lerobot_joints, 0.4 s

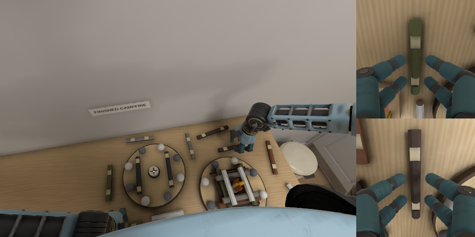R joints 69 70 -111 107 -113 54 46, 364 -330 802, 0 0 -100, -100 0 0, 26, tips 18 -21 131, 19 21 131, -19 21 131, -19 -21 131. L joints 55 56 -127 139 -157 70 101, 151 179 805, 0 0 -100, 100 -4 0, 26, tips 18 21 131, 19 -21 131, -19 -21 131, -19 21 131. Torso joints 776. Base. Camera 121 -14 1463, 54 -11 -84, -19 -98 0
{"right_j1.pos": 68.7, "right_j2.pos": 69.8, "right_j3.pos": -111.2, "right_j4.pos": 106.9, "right_j5.pos": -112.5, "right_j6.pos": 53.7, "right_j7.pos": 45.7, "right_grip.pos": 24, "right_thumb_x.pos": 18.4, "right_thumb_y.pos": -21.3, "right_thumb_z.pos": 131.4, "right_index_x.pos": 18.6, "right_index_y.pos": 21.3, "right_index_z.pos": 131.1, "right_middle_x.pos": -18.6, "right_middle_y.pos": 21.4, "right_middle_z.pos": 130.9, "right_ring_x.pos": -18.6, "right_ring_y.pos": -21.3, "right_ring_z.pos": 130.9, "left_j1.pos": 55.4, "left_j2.pos": 56.3, "left_j3.pos": -127.3, "left_j4.pos": 138.8, "left_j5.pos": -156.9, "left_j6.pos": 70.2, "left_j7.pos": 100.8, "left_grip.pos": 23, "left_thumb_x.pos": 18.2, "left_thumb_y.pos": 20.8, "left_thumb_z.pos": 131.2, "left_index_x.pos": 18.6, "left_index_y.pos": -20.9, "left_index_z.pos": 131.2, "left_middle_x.pos": -18.6, "left_middle_y.pos": -20.5, "left_middle_z.pos": 131.1, "left_ring_x.pos": -18.6, "left_ring_y.pos": 20.9, "left_ring_z.pos": 131.0, "t1.pos": 776.1, "forward.pos": 0.0, "left.pos": 0.0, "turn_left.pos": 0.0}

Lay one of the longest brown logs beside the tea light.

{"right_j1.pos": 65.6, "right_j2.pos": 66.2, "right_j3.pos": -111.7, "right_j4.pos": 102.8, "right_j5.pos": -114.2, "right_j6.pos": 50.9, "right_j7.pos": 47.1, "right_grip.pos": 30, "right_thumb_x.pos": 18.3, "right_thumb_y.pos": -25.5, "right_thumb_z.pos": 131.4, "right_index_x.pos": 18.6, "right_index_y.pos": 24.8, "right_index_z.pos": 131.1, "right_middle_x.pos": -18.6, "right_middle_y.pos": 24.9, "right_middle_z.pos": 130.9, "right_ring_x.pos": -18.6, "right_ring_y.pos": -25.5, "right_ring_z.pos": 130.9, "left_j1.pos": 55.4, "left_j2.pos": 56.3, "left_j3.pos": -127.3, "left_j4.pos": 138.8, "left_j5.pos": -157.0, "left_j6.pos": 70.2, "left_j7.pos": 100.8, "left_grip.pos": 23, "left_thumb_x.pos": 18.2, "left_thumb_y.pos": 20.6, "left_thumb_z.pos": 131.2, "left_index_x.pos": 18.6, "left_index_y.pos": -21.5, "left_index_z.pos": 130.8, "left_middle_x.pos": -18.6, "left_middle_y.pos": -20.7, "left_middle_z.pos": 130.6, "left_ring_x.pos": -18.6, "left_ring_y.pos": 21.4, "left_ring_z.pos": 131.0, "t1.pos": 776.1, "forward.pos": -0.2, "left.pos": -0.1, "turn_left.pos": 0.0}
